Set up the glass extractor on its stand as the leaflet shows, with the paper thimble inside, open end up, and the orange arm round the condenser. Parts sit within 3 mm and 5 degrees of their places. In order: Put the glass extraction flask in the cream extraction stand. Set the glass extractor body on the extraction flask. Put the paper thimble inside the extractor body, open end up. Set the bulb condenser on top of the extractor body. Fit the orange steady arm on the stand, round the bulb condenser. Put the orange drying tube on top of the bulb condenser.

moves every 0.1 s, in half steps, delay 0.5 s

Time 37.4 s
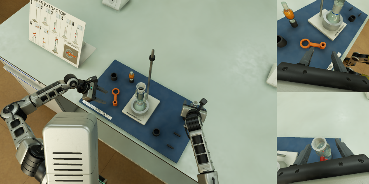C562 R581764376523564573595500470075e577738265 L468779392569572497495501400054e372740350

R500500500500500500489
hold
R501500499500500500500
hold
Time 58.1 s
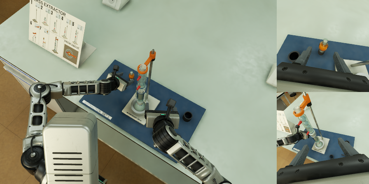C562 R530705346504562579600500495090e578714271 L497777424549561563579500439067e403724368

L531534537
L527530532
L520524525
L511514515
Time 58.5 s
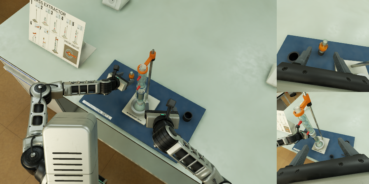C562 R530705346504562579600500495090e578714271 L498778426549561563579500438067e407726368

hold
hold
L499500501500500500462
hold
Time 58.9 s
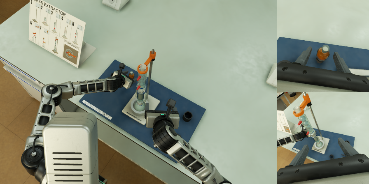C562 R530705346504562579600500495090e578714271 L504785432549561563579500438067e415729369

L500500500
hold
hold
hold
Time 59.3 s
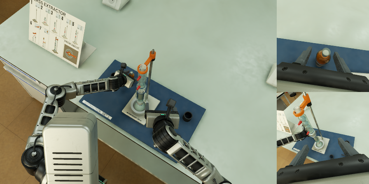C562 R530705346504562579600500495090e578714271 L505787434549561563579500438067e418730369

L500476500e494480503
L500450500e491468505
L502430493e486460505
L501422483500502500500e480456505
L500408476
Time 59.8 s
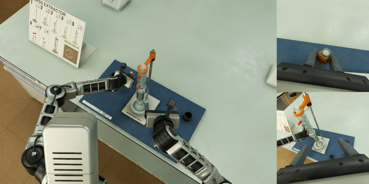C562 R530705346504562579600500495090e578714271 L505787434549561563579500438034e418730369

L500400467500504500500
L500396465500506500500
L500396465
L500396465499504501500e485448495
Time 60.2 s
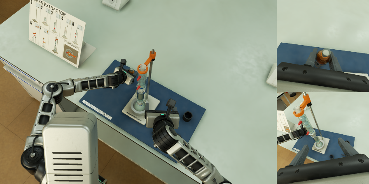C562 R530705346504562579600500495090e578714271 L506776433549560563579500438034e416725369

L500394465499506501500e489446494
L500394465500506500500e490450493
L500396465500504500500
L500396465500504500500
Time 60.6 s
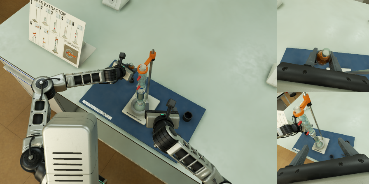C562 R530705346504562579600500495090e578714271 L505754426551560561577500436034e410715369

L503396465500506500500
L503396465500506500500
L501396463500504500500
L504396461500504500500e512450483
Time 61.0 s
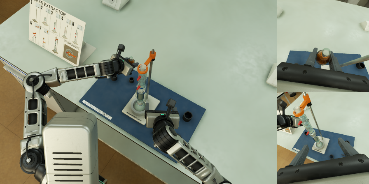C562 R530705346504562579600500495090e578714271 L505731419553561559574500433034e407704368

L506398459500506500500e516448482
L512400454500508500500
L519408450500510500500
L536430439500512500500
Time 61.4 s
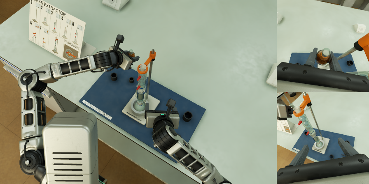C562 R530705346504562579600500495090e578714271 L506706410555561557572500430034e407693365

L551454431500514500500
L549488444500512500500
L534512463500508500500
L516514482
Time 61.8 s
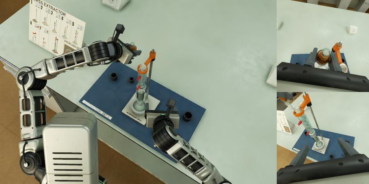C562 R530705346504562579600500495090e578714271 L507687401558561554568500427034e410685363

L506506495
hold
hold
L500500500
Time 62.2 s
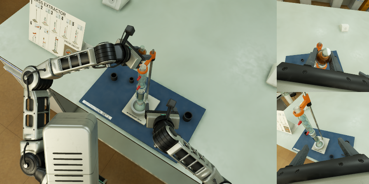C562 R531705346504562579600500495090e578714271 L517679389562561549561501421034e418679360

hold
L499506499
L499516499500502500500
L497526500
L499532501
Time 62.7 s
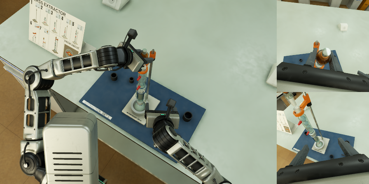C562 R530705346504562579600500495090e578714271 L518681387563561548561500421034e419679360

L499530501
L500524500
L500518497
L500508500
hold
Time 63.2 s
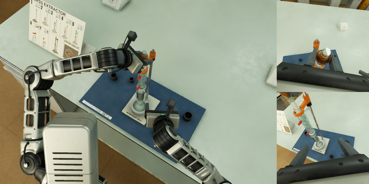C562 R530705346504562579600500495090e578714271 L518685387563561548560500420034e417681361

hold
hold
L500504500500500500530
hold
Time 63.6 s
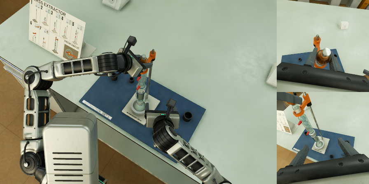C562 R530705346504562579600500495090e578714271 L518689387564561548560500420034e416683362

hold
L500498500
L492490494
L477476484
L454464471e465480489
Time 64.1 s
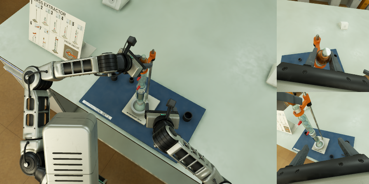C562 R530705346504562579600500495090e578714271 L518689387564561548560500420048e416683362

L436462461
L421472462499498501500
L411490468
L406504481499498501500
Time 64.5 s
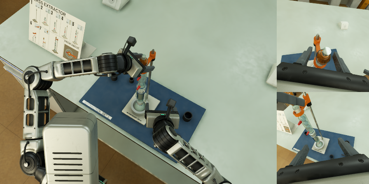C562 R531705346504562579600500495090e578714271 L518689387564561548560500420064e416683362

L404510493499496501500
L405514512499496501518
L411514531499496501500
L425514540499498501519
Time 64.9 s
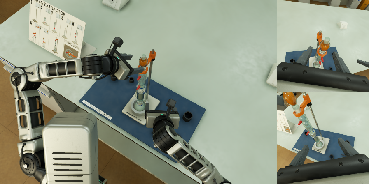C562 R530705346504562579600500495090e578714271 L505682379563561548560500420064e405680360

L446512536499498501500e460524486
L471508524
L488502511
hold
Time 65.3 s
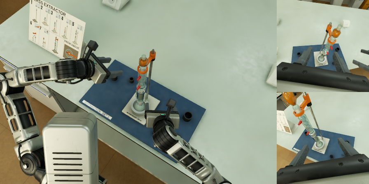C562 R530705346504562579600500495090e578714271 L484683377562561549562500422071e388686357

hold
hold
hold
hold
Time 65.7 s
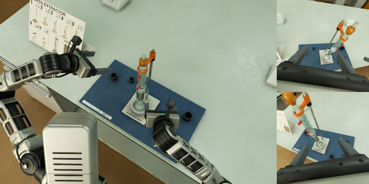C562 R530705346504562579600500495090e578714271 L472686384561562550564500423090e379692354

hold
hold
hold
hold
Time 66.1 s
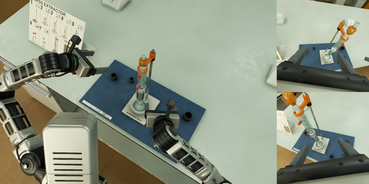C562 R530705346504562579600500495090e578714271 L472686385561562550564500423090e379693354

hold
hold
hold
hold
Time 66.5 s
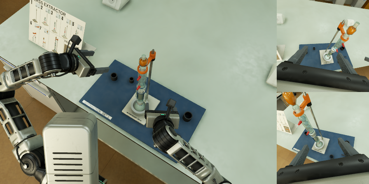C562 R530705346504562579600500495090e577714271 L472686385561562550564500423090e379693354

done
